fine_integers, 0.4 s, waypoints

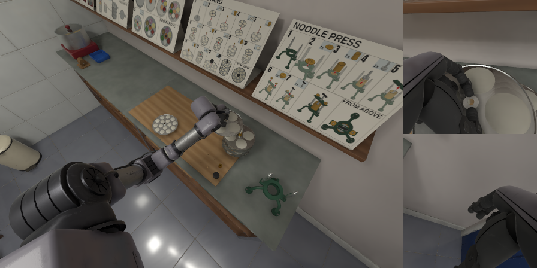R 522 -317 283, 0 -13 -99, 99 -11 1, 96, tips 15 -12 123, 26 105 124, 5 106 125, -16 106 122, -40 102 103. L 558 380 244, 27 -37 -89, -70 -71 8, 8, tips 16 -29 108, 22 -59 110, 5 -45 62, -12 -43 56, -28 -40 51. Base. Head 56 57. Camera 199 59 850, 30 46 -84, 83 -55 0
52246,-31737,28289,22736,20258,-1299,9600,1501,-1208,12305,2592,10544,12443,500,10633,12532,-1610,10619,12174,-3972,10202,10318,55841,38017,24420,26325,-10562,5862,771,1620,-2921,10833,2195,-5902,10994,500,-4482,6244,-1177,-4278,5573,-2772,-4002,5077,0,0,0,9844,9921

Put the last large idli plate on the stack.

52287,-31757,28316,22739,20267,-1288,9600,1499,-1201,12307,2592,10539,12445,500,10631,12533,-1610,10615,12175,-3972,10200,10320,62257,32243,23831,26254,-10840,5819,0,1803,-3732,10577,2096,-5066,10542,500,-4457,6255,-1154,-4193,5639,-2746,-3989,5101,1,1,0,9841,9921
